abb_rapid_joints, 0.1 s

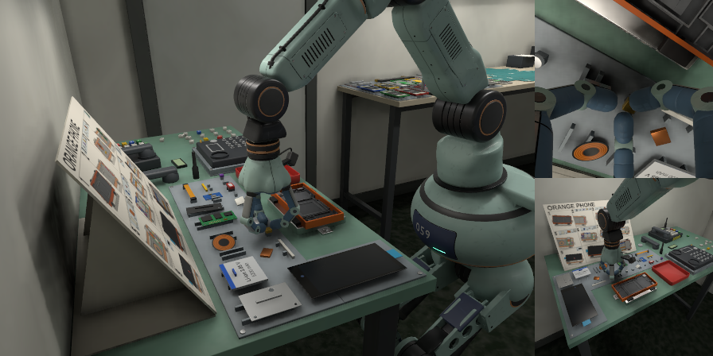R joints -5 22 94 -2 52 -84, 501 45 12, 0 -1 -100, -1 100 -1, 14, tips 0 -15 132, 13 7 132, -13 7 132. Torso joints 119. Base. Camera 739 673 394, -34 -86 -38, -92 38 -4
MoveAbsJ [-5.3,22.2,94.0,-1.8,51.7,-84.0], vmax, fine, tool0;
g_MoveTo 13.7;
Set_thumb [0.0,-15.0,132.4];
Set_index [12.7,6.9,132.3];
Set_middle [-13.2,7.4,132.3];
Set_torso [118.6];
Set_base [0.0,0.0,0.0];

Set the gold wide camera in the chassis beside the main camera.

MoveAbsJ [-5.2,21.0,93.7,-1.8,53.3,-84.2], vmax, fine, tool0;
g_MoveTo 12.8;
Set_thumb [0.0,-14.9,132.5];
Set_index [12.3,7.1,131.2];
Set_middle [-12.7,7.1,131.5];
Set_base [0.1,-0.2,0.0];
